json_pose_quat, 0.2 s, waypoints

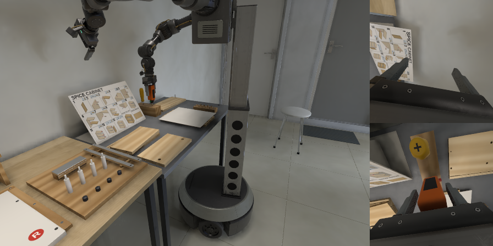R 501 -107 910, 0 0 -100, -23 -97 0, 70. L 624 349 1248, 74 -34 -57, 52 -24 82, 110. Base. Camera -85 1186 1279, 23 -89 -40, -97 -24 -3
{"right": {"position": [0.501, -0.107, 0.910], "rotation": [0.002, -0.993, 0.114, 0.000], "gripper": 0.070}, "left": {"position": [0.624, 0.349, 1.248], "rotation": [0.390, 0.747, 0.478, 0.249], "gripper": 0.110}, "base": [0.000, 0.000, 0.000]}

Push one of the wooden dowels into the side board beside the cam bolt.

{"right": {"position": [0.501, -0.107, 0.925], "rotation": [0.003, -0.993, 0.115, 0.000]}, "left": {"position": [0.625, 0.349, 1.248]}}
